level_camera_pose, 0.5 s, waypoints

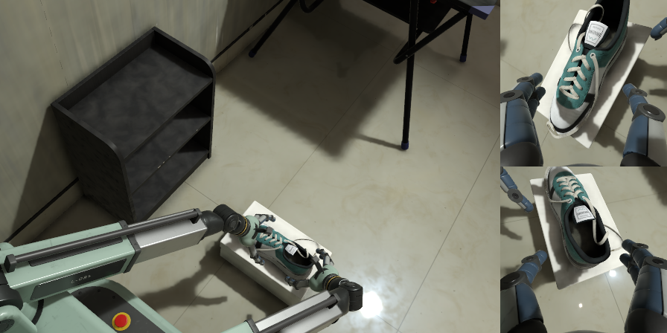R 309 1366 533, -30 74 60, 78 -17 60, 112, tips 0 -65 145, 12 64 147, -12 64 146. L 186 1360 616, 56 82 13, -17 27 -95, 120, tips 0 69 146, 12 -68 147, -12 -67 147. Camera 1571, 9 84 54, 99 -10 0
R577842383470574560578483560112t500500500i500500500m500500500 L546840404556582513483527405120t500500500i500500500m500500500

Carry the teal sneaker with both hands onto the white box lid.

R582826371470574560578483560112t500499500 L540822397555582513483527405120
